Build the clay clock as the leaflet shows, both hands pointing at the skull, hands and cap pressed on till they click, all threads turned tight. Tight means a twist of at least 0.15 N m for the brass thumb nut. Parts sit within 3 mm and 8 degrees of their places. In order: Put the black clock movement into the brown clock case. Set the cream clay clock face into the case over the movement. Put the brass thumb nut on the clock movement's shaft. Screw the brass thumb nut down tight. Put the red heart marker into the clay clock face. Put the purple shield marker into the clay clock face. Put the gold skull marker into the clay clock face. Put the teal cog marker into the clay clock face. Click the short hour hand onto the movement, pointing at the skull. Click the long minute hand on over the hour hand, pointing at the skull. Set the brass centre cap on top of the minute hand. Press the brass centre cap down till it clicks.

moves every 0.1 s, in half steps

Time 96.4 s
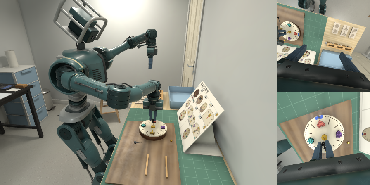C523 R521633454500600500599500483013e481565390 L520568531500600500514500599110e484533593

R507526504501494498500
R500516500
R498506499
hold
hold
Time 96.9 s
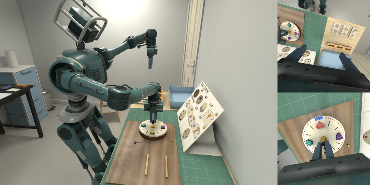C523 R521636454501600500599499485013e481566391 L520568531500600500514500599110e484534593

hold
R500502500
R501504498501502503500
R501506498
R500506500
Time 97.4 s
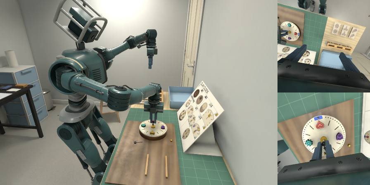C523 R521637453500600501599500484013e481567391 L520568531500600500514501599110e484534593

R500506500
R500508500
R500512500
R500512500
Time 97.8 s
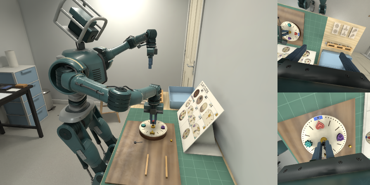C523 R521639454500600501599500484013e481568391 L520568531500600500514500599110e484534593

R500512500
R500512500
R500512500
R500512500
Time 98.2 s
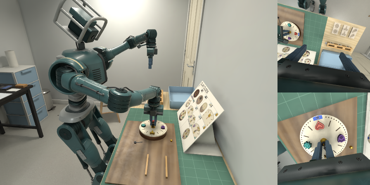C523 R521641453500600501599500484013e481569392 L520568531500600500514500599110e484534593

R500510500
R500508500
hold
R500504500
R500500500
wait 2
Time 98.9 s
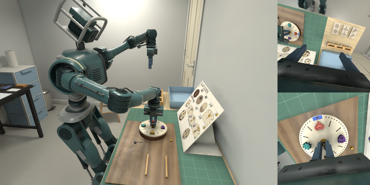C523 R521642454500600501599500484013e481570392 L520568531500600500514501599110e484534593

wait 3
R500502500
R500508500
R500512500
R500516500
R500522500
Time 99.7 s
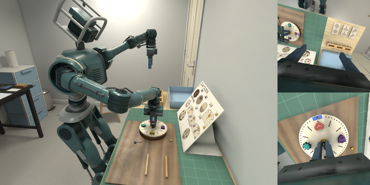C523 R521643453500600501599500484013e481570392 L520568531500600500514500599110e484533593

hold
R502502501
hold
hold
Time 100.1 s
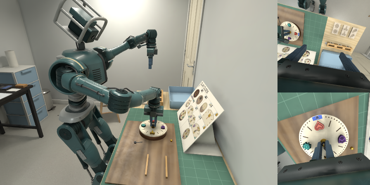C523 R521643453500600501599500484013e481570392 L520569531500600500514500599110e484534593

hold
hold
hold
R500500500
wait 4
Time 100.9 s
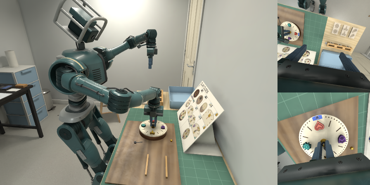C523 R521643453500600501599500484013e481570392 L520568531500600500514501599110e484534593

R500500500500500500510
R500500500500500500509
hold
hold
R500490500
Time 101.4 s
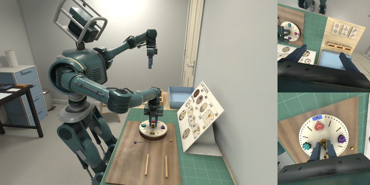C523 R521643453500600501599500484022e481570392 L520568531500600500514500599110e484534593

R500470500
R497450497500494500500
R492436493500480500500
R479444482500458500504
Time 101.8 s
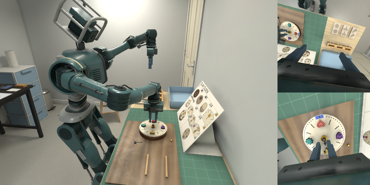C523 R521633453500600501599500490022e480565390 L520568531500600500514501599110e484534593

R462468464500430500500
R447490450500412500500
R440500446500408500500
R442504446500406500500
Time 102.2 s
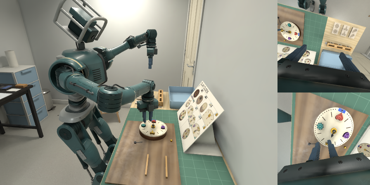C523 R511629444501600501589499546026e473562379 L520568530500600500514501599110e484534593

R442508446500406500500
R443518449499406502500e450490453
R447530452499406502500
R457540460500408500500
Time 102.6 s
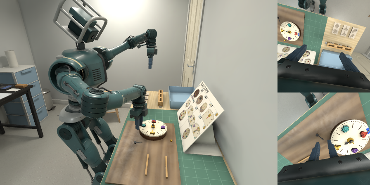C523 R499632433500600501539499592026e462561369 L520568531500600499514501599110e484533593

R468554470500414500500
R481554481500430500500
R492546491500456500500
R499530497500478500500
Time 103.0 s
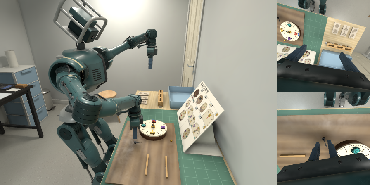C523 R494643428500600501490499599026e457565366 L520568531500600500514501599110e484533594

R500516500
R499506502
hold
hold
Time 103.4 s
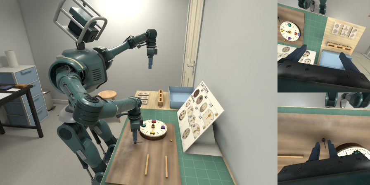C523 R494645428500600501486499599026e458566366 L520568531500600500514501599110e484533594

hold
R500520500
R503538499
R503540499498498499500
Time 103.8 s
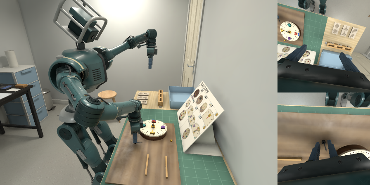C523 R494650428500600501486499599026e458568367 L520568531500600500514500599110e484533594

R502530501
R500516500
hold
hold
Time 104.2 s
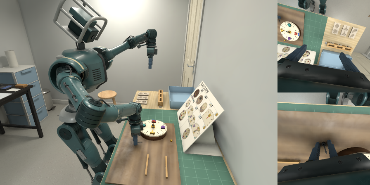C523 R494653428501600500486500599026e459570368 L520568531500600500514500599110e484533593

R500500500500500500474
hold
hold
hold
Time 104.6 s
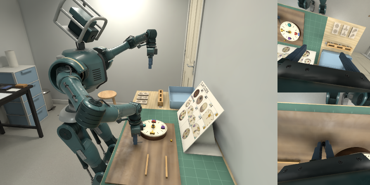C523 R494653428501600500486500599013e459570368 L520568531500600500514500599110e484533593

hold
hold
R502480501500516500500
R503456503500536500500
R511438510500560500500
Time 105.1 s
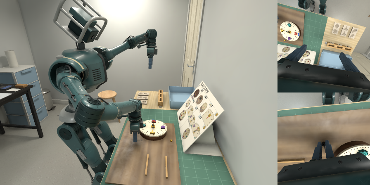C523 R495647428501600500503500600013e458568367 L520568531500600500514500599110e484533593

R521430520500580500500e516474508
R533434533500590500500
R546444543500594500500
R554458552500596500500
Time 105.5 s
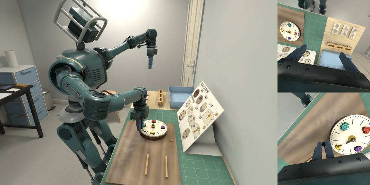C523 R503634436500600500564500577013e464564371 L520568531500600500514500599110e484534593

R561470557500596500500
R563482557501594498500
R563490557501594498500
R558500554501588498500
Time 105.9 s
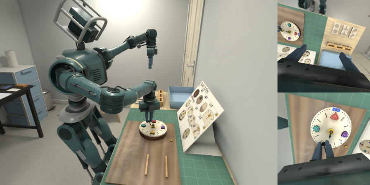C523 R516630448500600500598500518013e476565383 L520568531500600500514500599110e484534593

R550510547500578500500
R530522529500552500500e523508537
R513528513501528498500
R502520501
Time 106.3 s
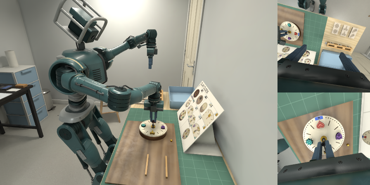C523 R521635454500600500599500485013e481567391 L520568531500600500514500599110e484534593

R499510497
R500504500500500500500
hold
R500500500
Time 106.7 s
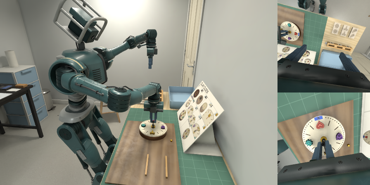C523 R521636454501600500599499484013e481568391 L520568531500600500514501599110e484534593

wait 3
R500502500
R500504500
R500506500
R500506500
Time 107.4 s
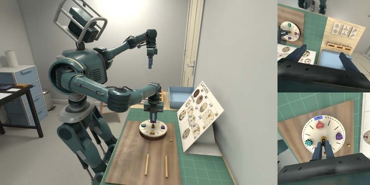C523 R521636454501600500599499485013e481568391 L520568531500600500514500599110e484534593

R500506500
R500510500
R500512500
R500512500
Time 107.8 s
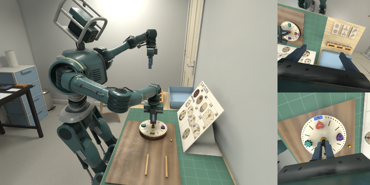C523 R521638454501600500599499485013e481569391 L520568531500600500514501599110e484534593

R500510500
R500510500
R500508500
hold
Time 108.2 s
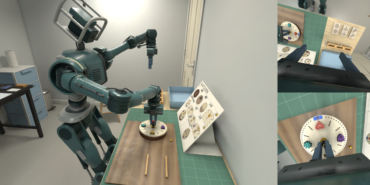C523 R521640454501600500599499485013e481570392 L520568531500600500514501599110e484534593

R500500500
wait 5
R500502500
R500508500
R500512500
R500516500
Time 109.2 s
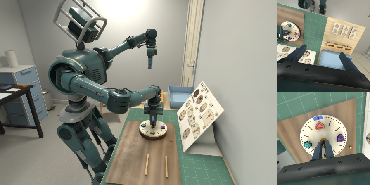C523 R521640454501600500599499484013e481570392 L520568531500600500514500599110e484534593

R500522500
R500522500
R502502501
R500502500
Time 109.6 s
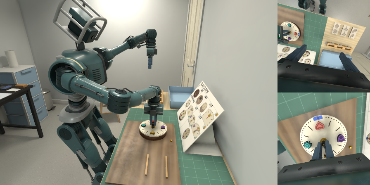C523 R521640454500600500599500485013e481570392 L520569531500600500514500599110e484534593

hold
hold
hold
hold
R500502500500500500510
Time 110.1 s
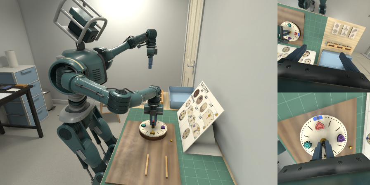C523 R521640454501600500599499485013e481570392 L520568531500600500514501599110e484534593

R500502500500500500509
hold
hold
R500498500
R500484500
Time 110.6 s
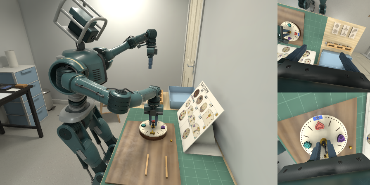C523 R521641454501600500599499485022e481571392 L520568531500600500514500599110e484534593

R500462500
R515454486
R534460467500500500503
R556476447500498500500
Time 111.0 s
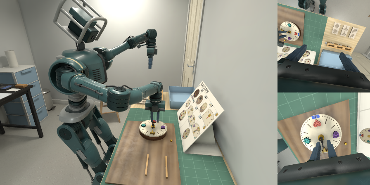C523 R525633450501600500599499484022e480567390 L520568531500600500514501599110e484534593

R571490435
R576506431500498500500
R574520432502498501500
R559538446
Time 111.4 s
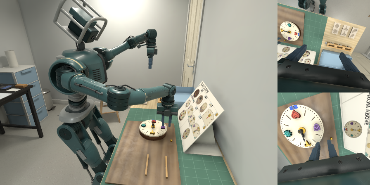C523 R540633436500600501599500486025e481567391 L520568531500600500514500599110e484534593

R541552466
R523552482499498497500
R509542492
R501526498
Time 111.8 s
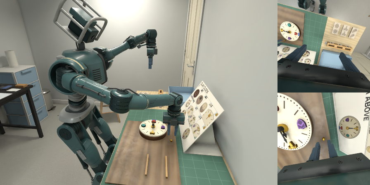C523 R546642431500600501599500487025e482571394 L520568531500600500514500599110e484534593

R500512500
R499504502
hold
hold
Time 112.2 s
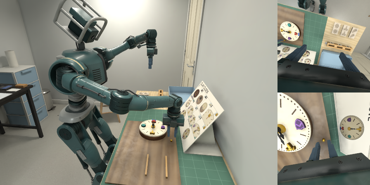C523 R546645431501600501599499487025e482572395 L520568531500600500514501599110e484534593

hold
R501520498
R499540497
R498544499
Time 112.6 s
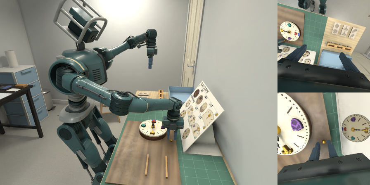C523 R545650431501600500599500487025e482574395 L520568531500600500514500599110e484534593

R500530500
R500516500
hold
hold
R500500500500500500475
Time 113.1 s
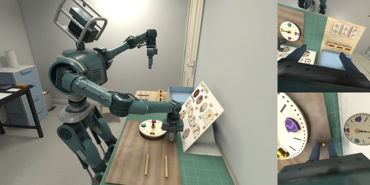C523 R545653431501600500599499487025e482576396 L520568531500600500514500599110e484534593

hold
hold
hold
hold
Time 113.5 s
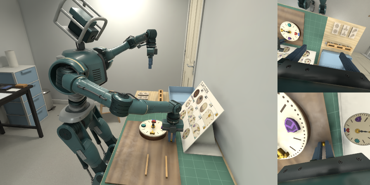C523 R545653431501600500599499487011e482576396 L520568531500600500514500599110e484534593

hold
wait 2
R500478500
R497454503
R488432511
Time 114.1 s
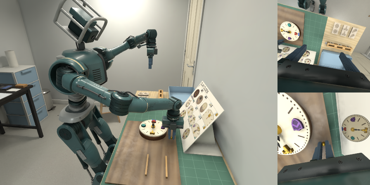C523 R545647431501600500599499487011e482574395 L520568531500600500514501599110e484534593

R475424523499502502500
R457426538
R441438554499502502500
R429458565
